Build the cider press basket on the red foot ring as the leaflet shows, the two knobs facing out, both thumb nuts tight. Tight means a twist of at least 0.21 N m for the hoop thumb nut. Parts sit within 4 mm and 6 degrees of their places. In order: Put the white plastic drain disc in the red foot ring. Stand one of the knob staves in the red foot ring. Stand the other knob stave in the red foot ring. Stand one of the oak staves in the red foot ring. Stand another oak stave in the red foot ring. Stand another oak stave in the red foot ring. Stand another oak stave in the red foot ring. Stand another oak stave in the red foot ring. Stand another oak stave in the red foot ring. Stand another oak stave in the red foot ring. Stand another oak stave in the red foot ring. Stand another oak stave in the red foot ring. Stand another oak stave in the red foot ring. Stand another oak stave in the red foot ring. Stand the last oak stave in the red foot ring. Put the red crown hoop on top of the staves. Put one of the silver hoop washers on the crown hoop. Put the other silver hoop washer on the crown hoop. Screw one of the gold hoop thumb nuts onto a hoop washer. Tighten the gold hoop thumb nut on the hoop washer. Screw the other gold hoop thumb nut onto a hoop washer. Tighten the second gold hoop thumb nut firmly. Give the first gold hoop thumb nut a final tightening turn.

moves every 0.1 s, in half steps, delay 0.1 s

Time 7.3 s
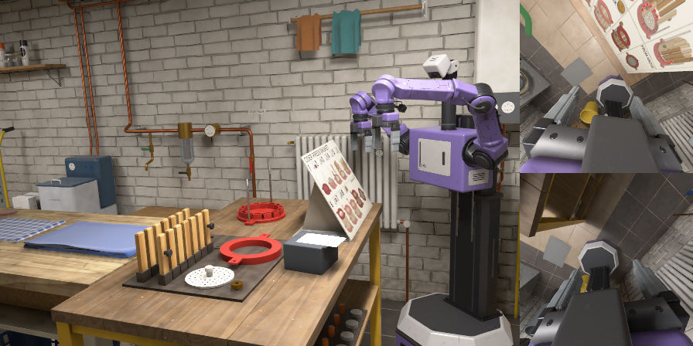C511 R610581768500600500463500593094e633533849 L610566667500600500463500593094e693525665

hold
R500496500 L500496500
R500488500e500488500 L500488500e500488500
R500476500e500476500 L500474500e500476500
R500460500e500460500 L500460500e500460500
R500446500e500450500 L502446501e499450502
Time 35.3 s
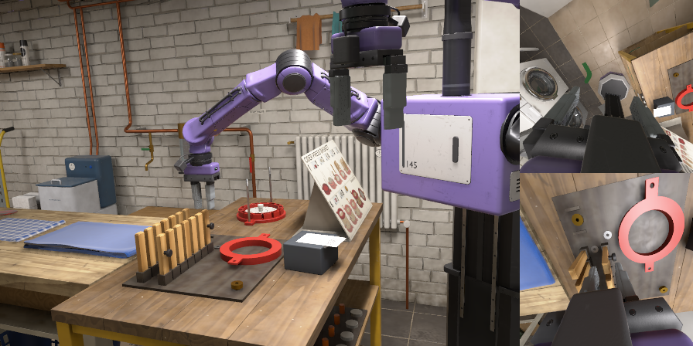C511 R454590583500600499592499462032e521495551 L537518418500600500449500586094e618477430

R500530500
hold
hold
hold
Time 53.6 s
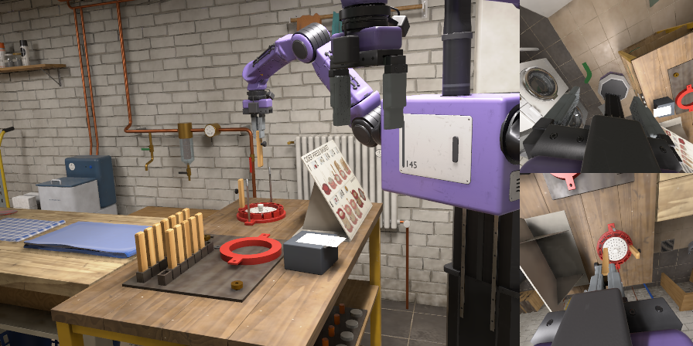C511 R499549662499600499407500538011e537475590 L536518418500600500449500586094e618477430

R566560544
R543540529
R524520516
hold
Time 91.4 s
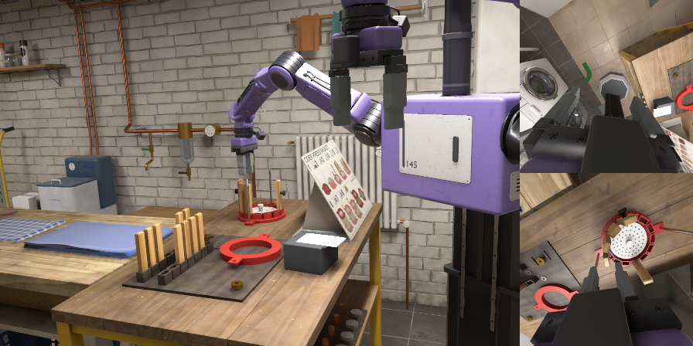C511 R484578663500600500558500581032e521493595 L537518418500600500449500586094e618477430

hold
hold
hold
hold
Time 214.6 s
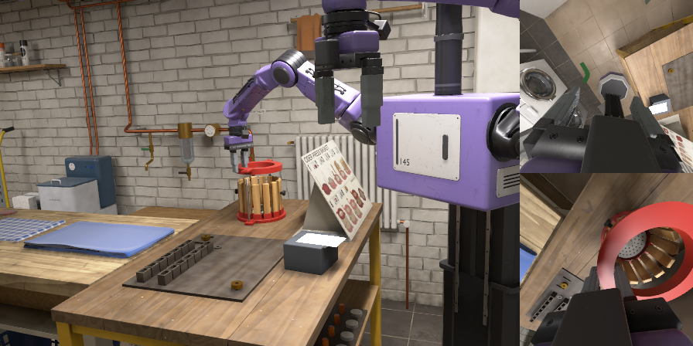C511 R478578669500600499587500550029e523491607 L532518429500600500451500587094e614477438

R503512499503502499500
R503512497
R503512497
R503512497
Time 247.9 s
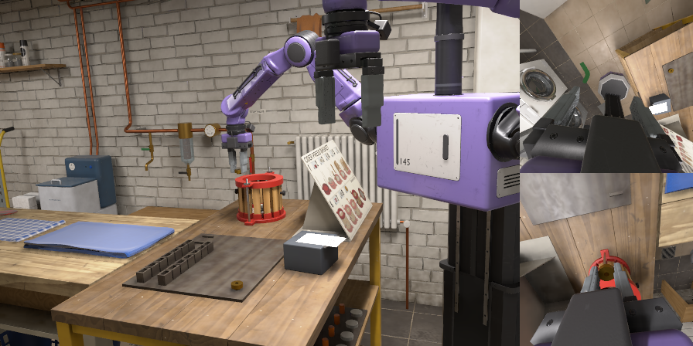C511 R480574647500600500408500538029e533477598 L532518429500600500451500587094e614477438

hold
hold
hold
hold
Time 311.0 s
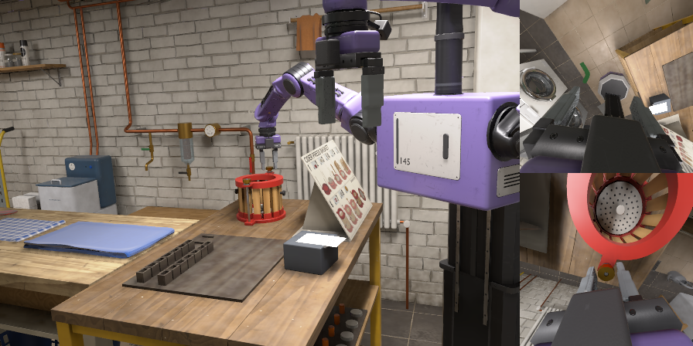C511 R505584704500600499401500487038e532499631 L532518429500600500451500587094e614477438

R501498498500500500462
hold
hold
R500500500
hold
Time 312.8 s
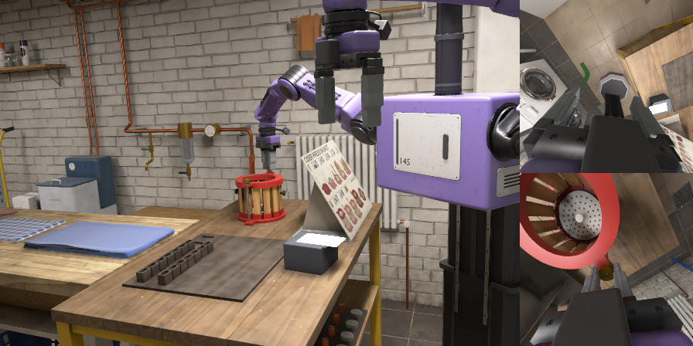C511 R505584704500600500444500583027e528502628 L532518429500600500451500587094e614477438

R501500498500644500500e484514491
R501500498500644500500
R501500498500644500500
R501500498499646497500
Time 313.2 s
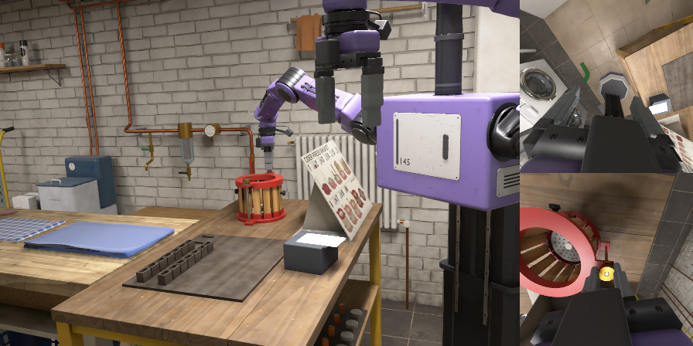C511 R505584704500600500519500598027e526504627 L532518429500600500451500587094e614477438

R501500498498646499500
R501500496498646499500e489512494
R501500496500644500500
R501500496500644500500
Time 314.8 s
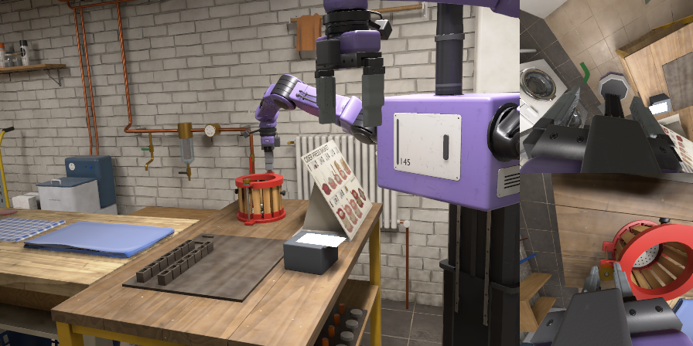C511 R506584704500600500480500402027e522509624 L532518429500600500451500587094e614477438

hold
hold
hold
hold
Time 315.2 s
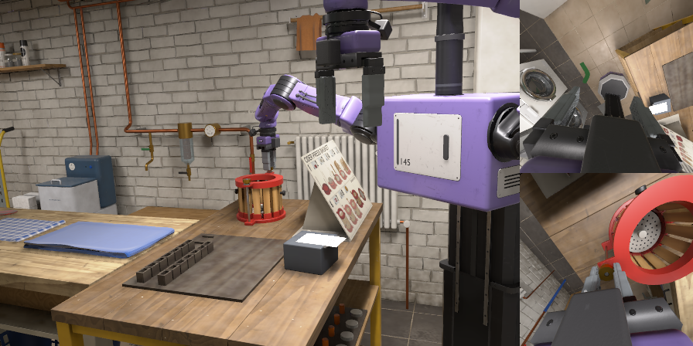C511 R506584704500600500440500420027e522509624 L532518429500600500451500587094e614477438

hold
R498500499500500500500
hold
hold
hold
R500500500
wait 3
R500500500500500500511
hold
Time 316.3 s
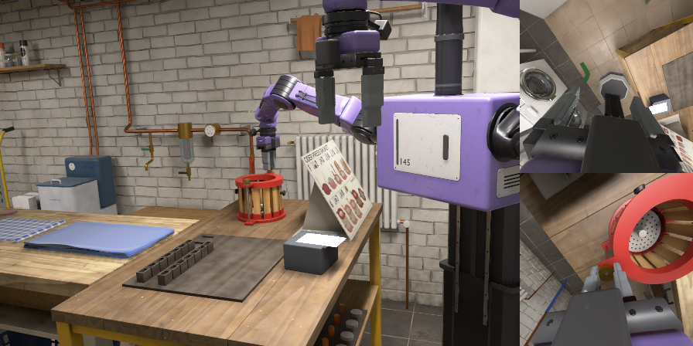C511 R506584704500600500439500420027e522509624 L532518429500600500451500587094e614477438

hold
hold
hold
R500500500500472500500
R498500499500430500500
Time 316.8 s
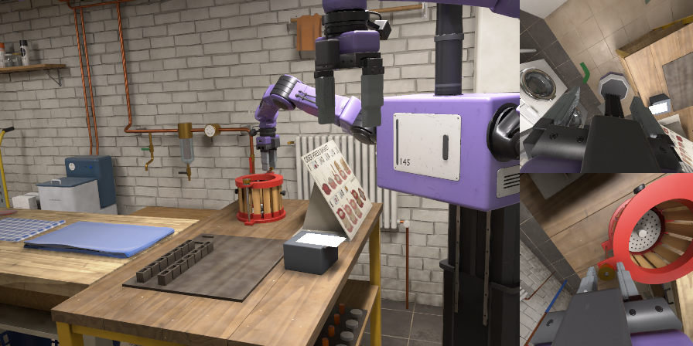C511 R506584704500600500439500420038e522509624 L532518429500600500451500587094e614477438

R498500499500390500500
R498500499500368500500e503496503
R501500498498358499500
R501500498500356500500
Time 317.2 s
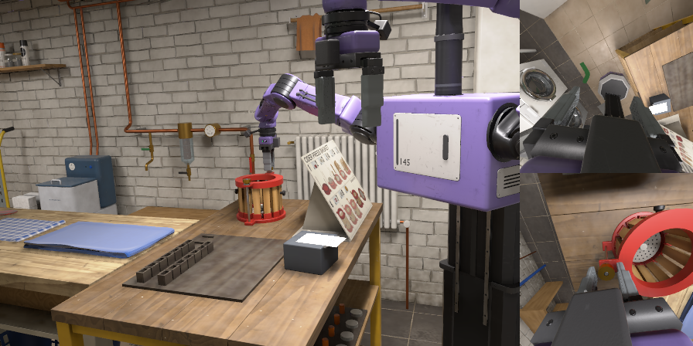C511 R505584704500600500481500402038e522508625 L532518429500600500451500587094e614477438

R501500498500354500500
R500500500500356500500e505494504
R500500500500356500500
R500500500500356500500
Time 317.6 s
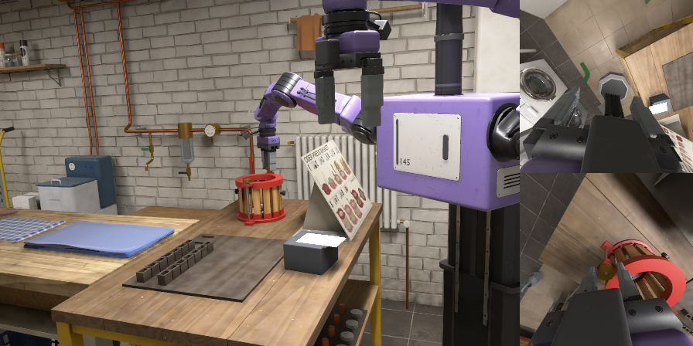C511 R505584704500600500556500417038e523507625 L532518429500600500451500587094e614477438

R500500500500354500500e507492504
R500498500500354500500
R500498500500354500500
R500498500498356499500e508494507
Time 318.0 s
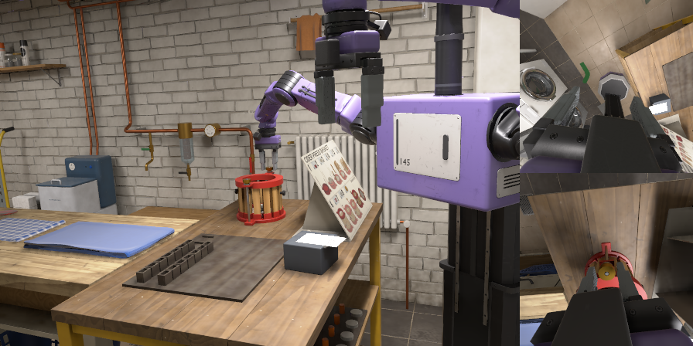C511 R505584704500600500598500481038e524506626 L532518429500600500451500587094e614477438

R500500500498356499500
R502500501500356500500
R502500501500354500500
R503500499500354500500e509490505
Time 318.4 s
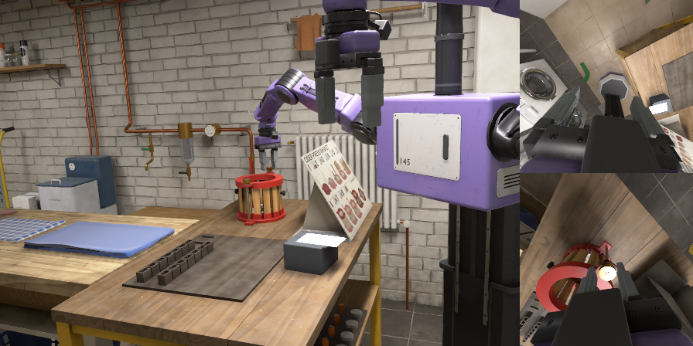C511 R505584704500600500583500556038e526504627 L532518429500600500451500587094e614477438

R501500498500354500500
R501500498500356500500
R500500500500356500500
R500500500500356500500
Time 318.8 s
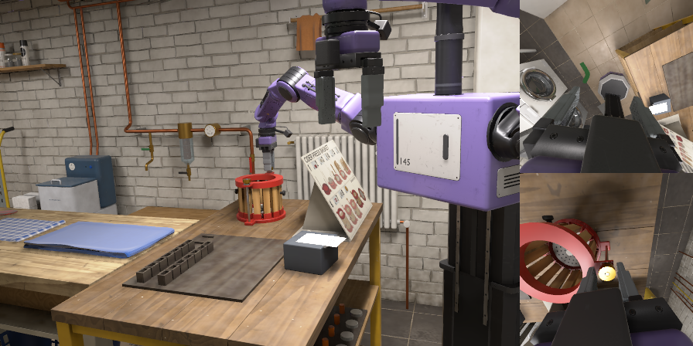C511 R505584704500600500519500598038e528502628 L532518429500600500451500587094e614477438

R500500500500356500500e514490509
R500498500499356502500
R500498500499356502500
R500498500499354502500e518490510
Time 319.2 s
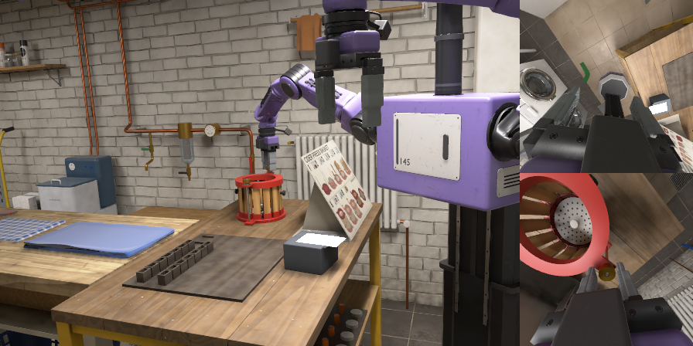C511 R505584704500600500444501583038e530501630 L532518429500600500451500587094e614477438

R500500500500354500500e507496504
R500500500500354500500
R500500500500382500500e502500501
R500500500500424500500
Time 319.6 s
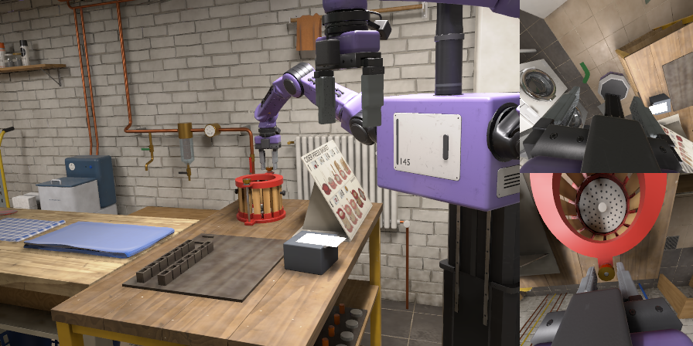C511 R505584704500600499402500519038e532499631 L532518429500600500451500587094e614477438

hold
hold
hold
R500500500500500500462
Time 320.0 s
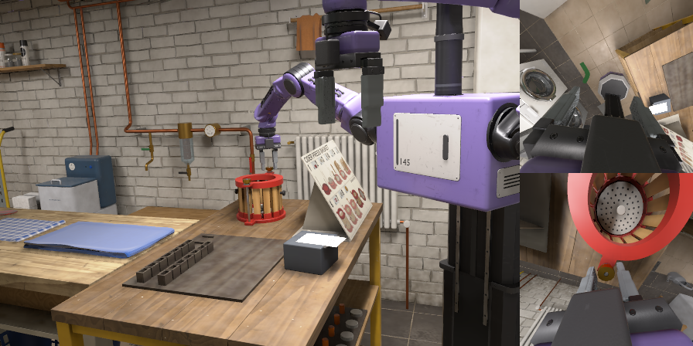C511 R505584704500600499401500486038e533500631 L532518429500600500451500587094e614477438

hold
hold
hold
hold
R500500500500528500500
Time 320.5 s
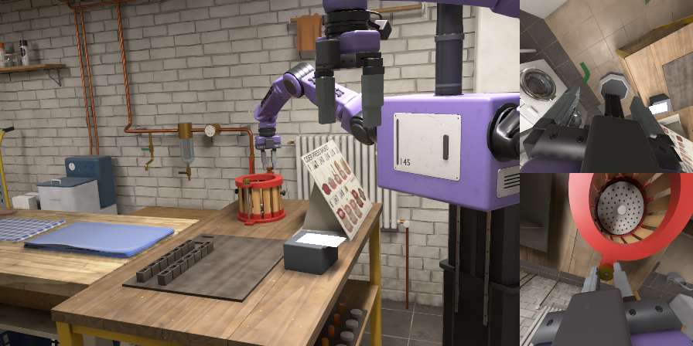C511 R505584704501600499401500486027e533500631 L532518429500600500451500587094e614477438

R500500500500570500500
R500500500500610500500
R500500500502632501500
R500500500502642501500
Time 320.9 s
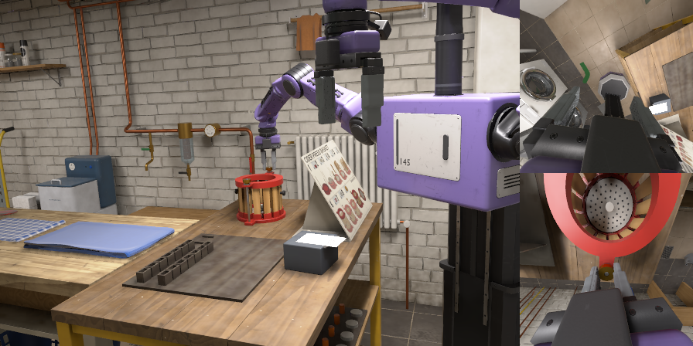C511 R505584704500600499403500522027e532500630 L532518429500600500451500587094e614477438

R500500500500644500500e479514487
R501500498500646500500
R501500498501646498500
R501500498501644498500
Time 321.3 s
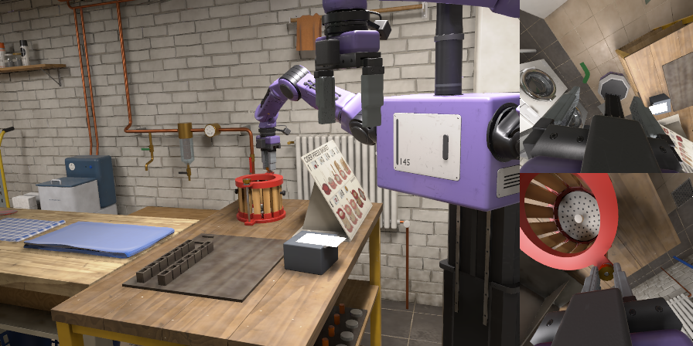C511 R505584704500600499446500584027e529502629 L532518429500600500451500587094e614477438

R501500498501644498500
R501500498501644498500
R501500498501646498500e486514491
R501500498501646498500
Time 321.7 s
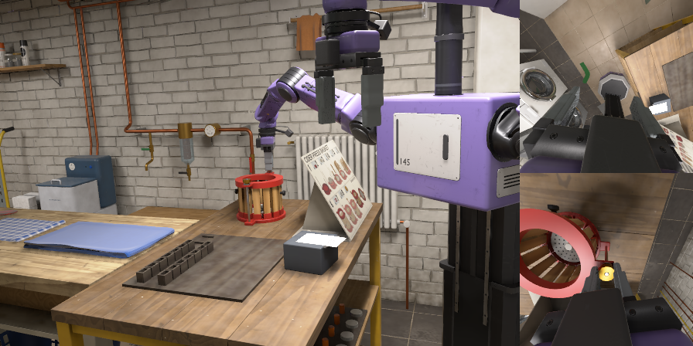C511 R505584704500600500522500598027e527503628 L532518429500600500451500587094e614477438

R501500498500646500500
R501500498500644500500
R501500498500644500500e487512494
R501500498500644500500
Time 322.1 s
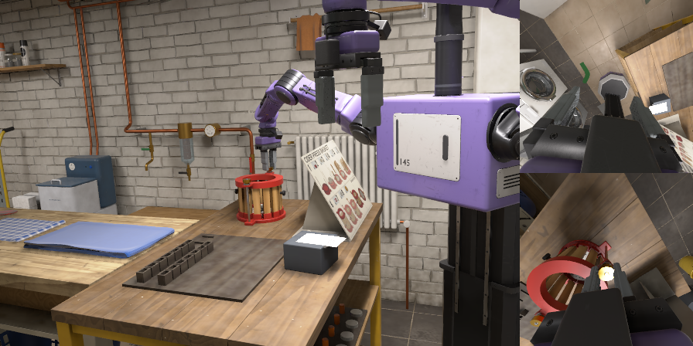C511 R505584704500600500584500554027e525505626 L532518429500600500451500587094e614477438

R501500498500646500500
R499500497500646500500
R499500497500646500500
R499500497500644500500e490512497
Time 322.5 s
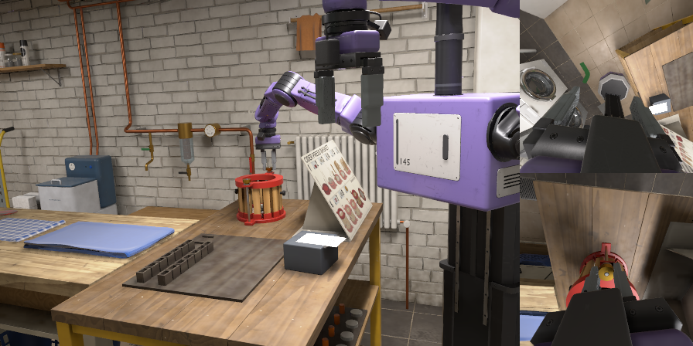C511 R505585704500600500598500478027e524506626 L532518429500600500451500587094e614477438

R499500497498644499500
R499500497498644499500
R499500497500646500500
R499500497500646500500e494508500
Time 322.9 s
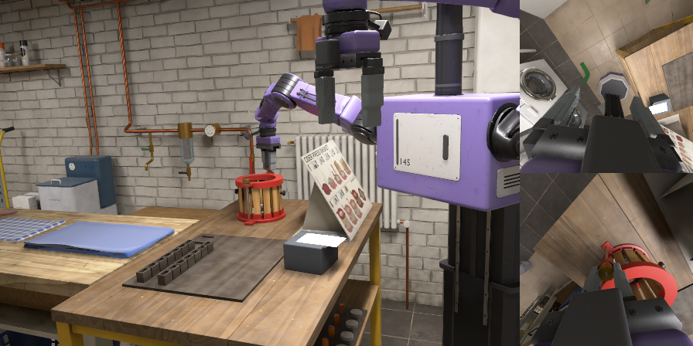C511 R505585704500600500554500416027e523508625 L532518429500600500451500587094e614477438

R499500497498646499500
R499500497498646499500
R499500497498644499500e494510498
R499500497500618500500
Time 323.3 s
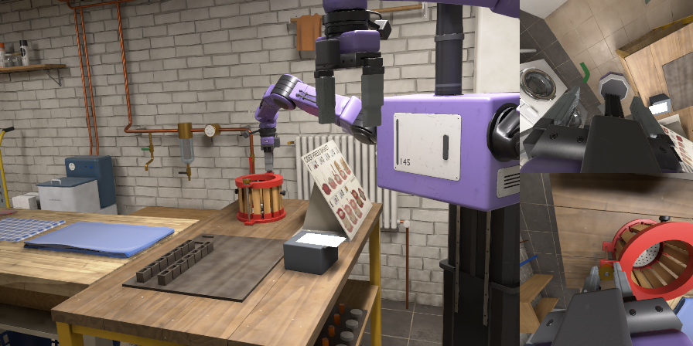C511 R505585704500600500478500403027e522509625 L532518429500600500451500587094e614477438

R499500497500576500500
hold
hold
hold
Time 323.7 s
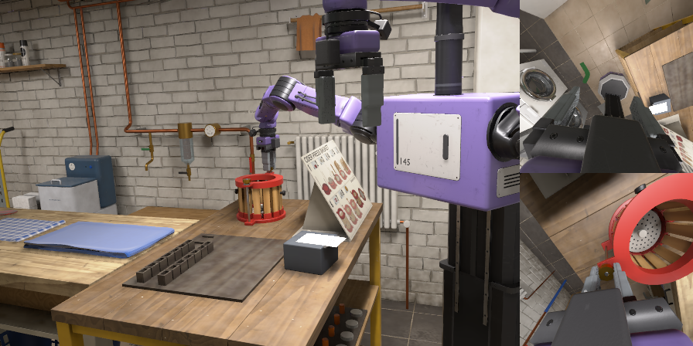C511 R505585704500600500439500420027e521509624 L532518429500600500451500587094e614477438

hold
R498500499498498499511
hold
hold
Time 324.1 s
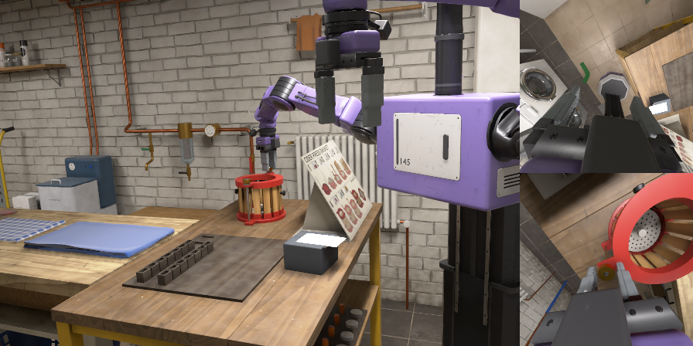C511 R505585704500600500439500421038e521510624 L532518429500600500451500587094e614477438

R502500501500472500500
R502500501500430500500
R502500501500392500500
R501500498500368500500e502496501
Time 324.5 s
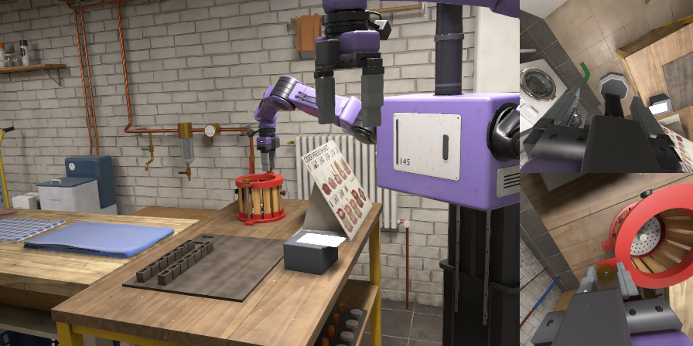C511 R505585704500600499456500410038e522509625 L532518429500600500451500587094e614477438

R501500498499360502500
R500500500499356502500
R500500500499354502500
R500500500500354500500e504494501
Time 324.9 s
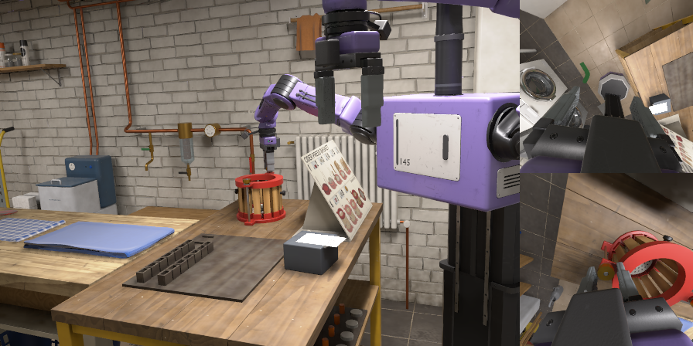C511 R505585704500600500529500404038e522508625 L532518429500600500451500587094e614477438

R502500501500354500500
R500498500500356500500
R500498500500356500500e504494501
R500500500500356500500
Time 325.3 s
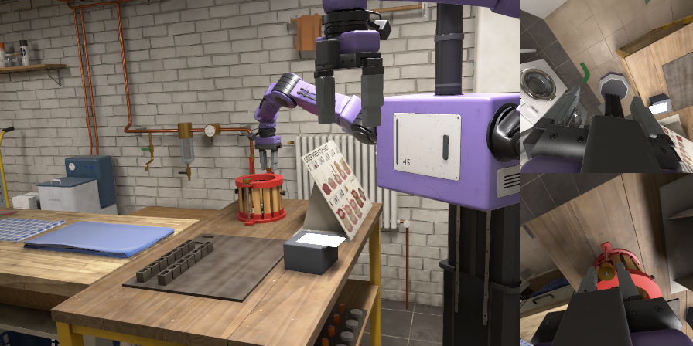C511 R505585704500600500588500453038e523507625 L532518429500600500451500587094e614477438

R501500498500356500500
R501500498500354500500
R501500498499354502500e507492504
R500498500500354500500
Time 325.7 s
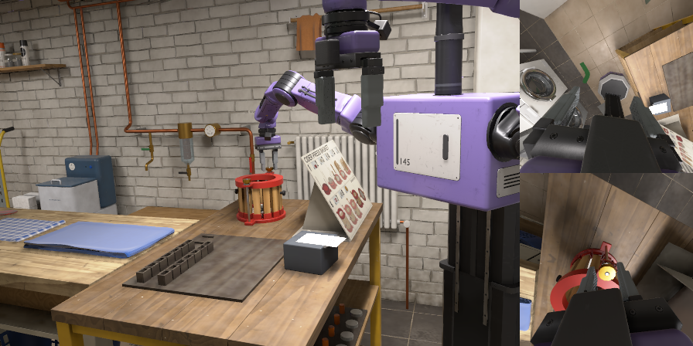C511 R505585704500600500596500529038e524506626 L532518429500600500451500587094e614477438

R500498500500356500500
R500500500500356500500
R500500500500356500500
R502500501500354500500e510492507
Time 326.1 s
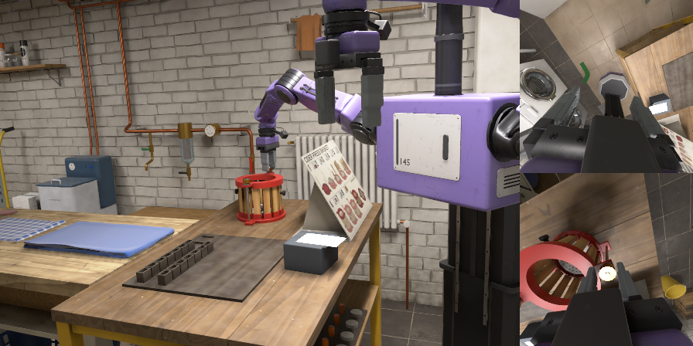C511 R505585704500600500547500588038e526504627 L532518429500600500451500587094e614477438

R502500501500354500500
R502500501500354500500
R500500500500356500500
R500498500500356500500e513490506
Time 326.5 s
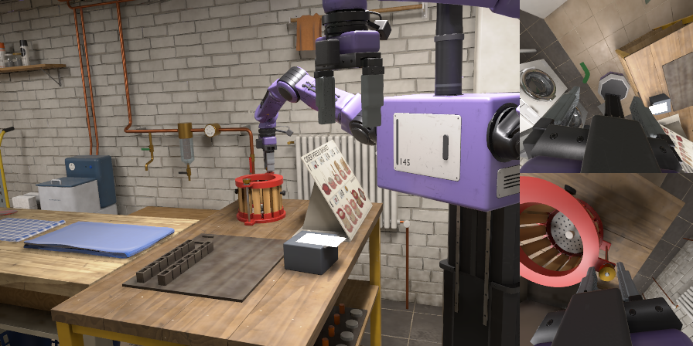C511 R505585704500600500471500596038e528503628 L532518429500600500451500587094e614477438

R500498500500356500500
R500500500500356500500
R500500500500356500500
R501500498499356502500e516488509
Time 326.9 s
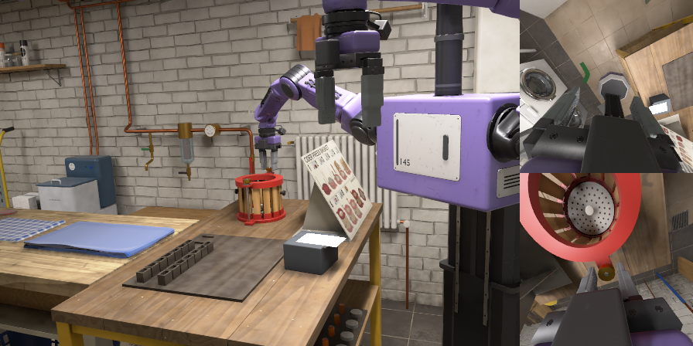C511 R505585704500600500412501547038e530501629 L532518429500600500451500587094e614477438

R500500500499382502500
R501500498500424500500
hold
hold
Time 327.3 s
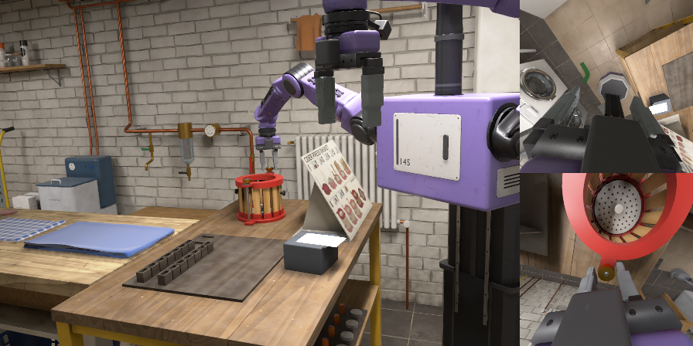C511 R505585704500600500401500489038e532500631 L532518429500600500451500587094e614477438

hold
R500498500500500500462
hold
hold
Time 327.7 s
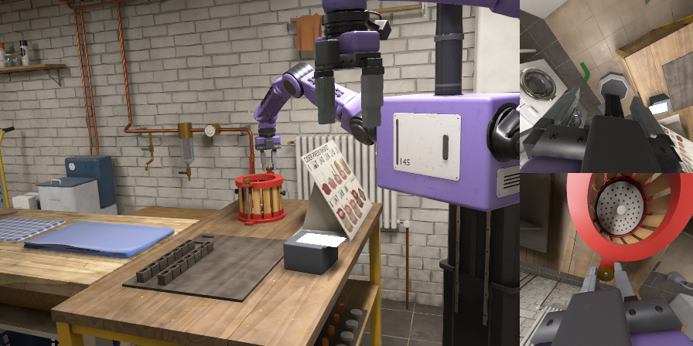C511 R505585704501600500401501487028e532500631 L532518429500600500451500587094e614477438

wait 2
R500500500499528502500
R500500500499570502500
R500500500500608500500
R500500500500632500500
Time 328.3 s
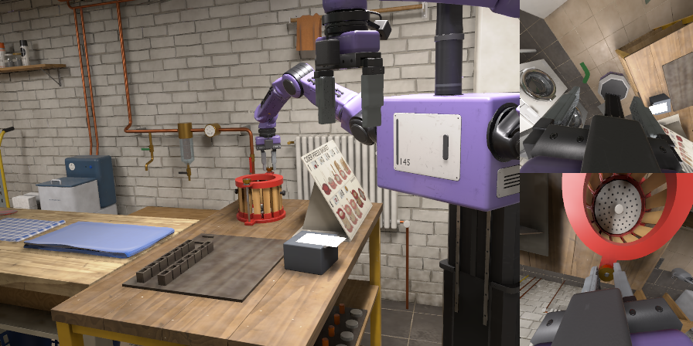C511 R505585704501600500400501499027e532500630 L532518429500600500451500587094e614477438

R500500500500640500500e481514488
R500500500500644500500
R500500500500644500500
R502500501500644500500
